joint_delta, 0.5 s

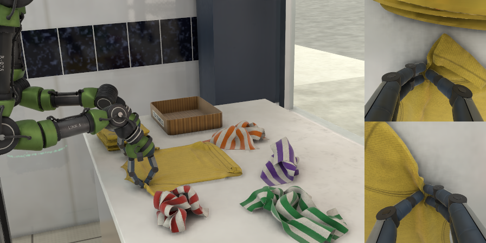R joints -19 -20 110 -20 -55 -147, 387 -147 19, 0 0 -100, -99 12 0, 0, tips 0 -11 146, 12 5 148, -12 7 148. L joints -24 -16 107 -23 -57 -143, 401 121 19, 0 0 -100, 99 13 0, 0, tips 0 9 146, 12 -7 148, -12 -8 147. Torso joints 721. Base. Camera 137 -1485 644, 27 91 -30, 95 -30 -5

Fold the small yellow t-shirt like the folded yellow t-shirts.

R502502494500502499501t500527485i500479488m500480489 L501501494500502500501t500473484i500522488m500520490
